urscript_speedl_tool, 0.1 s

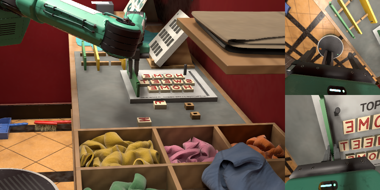R -12 574 1665, 0 100 1, 99 0 16, 9. L -357 352 1949, 0 100 0, 73 0 -68, 110. Base. Camera 636, 1 37 93, 100 -4 0

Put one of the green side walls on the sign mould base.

speedl(in_tool([0.000, -0.001, 0.004, 0.01, -0.02, -0.04]), a=5) # right
rq_move(186) # right
speedl(in_tool([0.000, 0.000, 0.000, 0.00, 0.00, 0.00]), a=5) # left
rq_move(0) # left
set_base([0.000, 0.000, 0.00])
